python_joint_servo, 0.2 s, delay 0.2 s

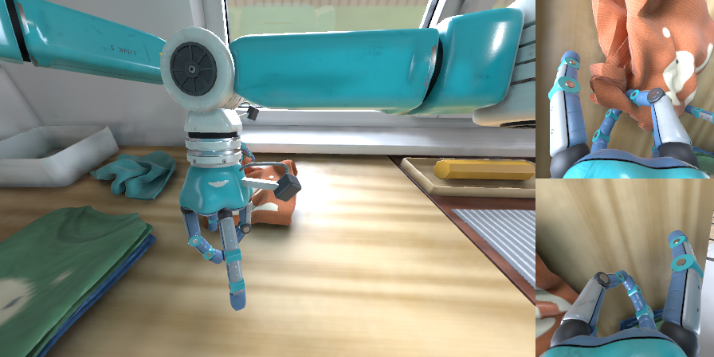R joints 70 6 -73 79 83 -90 -31, 319 62 36, -31 1 -95, -40 91 14, 0, tips 0 -4 123, 75 0 122, 0 5 123, -76 0 121. L joints 74 26 -78 55 -77 72 -83, 528 83 30, -19 -29 -94, -50 -80 34, 5, tips 0 11 121, 77 0 122, 0 -7 119, -76 0 122. Torso joints 400. Base. Head 0 35. Camera 165 0 268, 82 0 -58, 0 -100 0
right.servo_j([1.217, 0.104, -1.268, 1.379, 1.448, -1.570, -0.542])
right.gripper.move(0.000)
right.move_thumb(0.000, -0.004, 0.123)
right.move_index(0.075, 0.000, 0.122)
right.move_middle(0.000, 0.005, 0.123)
right.move_ring(-0.076, 0.000, 0.121)
left.servo_j([1.298, 0.448, -1.360, 0.969, -1.341, 1.258, -1.456])
left.gripper.move(0.005)
left.move_thumb(0.000, 0.011, 0.121)
left.move_index(0.077, 0.000, 0.122)
left.move_middle(0.000, -0.007, 0.119)
left.move_ring(-0.076, 0.000, 0.122)
torso.move(0.400)
base.move(0.000, 0.000, 0.000)
head.move(0.002, 0.612)

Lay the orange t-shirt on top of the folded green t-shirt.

right.servo_j([1.217, 0.104, -1.267, 1.377, 1.449, -1.570, -0.543])
right.move_thumb(0.000, 0.005, 0.117)
right.move_index(0.076, 0.000, 0.122)
right.move_middle(0.000, -0.009, 0.114)
right.move_ring(-0.076, 0.000, 0.122)
left.servo_j([1.299, 0.437, -1.359, 0.943, -1.339, 1.262, -1.471])
left.gripper.move(0.000)
left.move_thumb(0.000, -0.006, 0.110)
left.move_index(0.077, 0.000, 0.121)
left.move_middle(0.000, 0.012, 0.104)
head.move(0.002, 0.614)
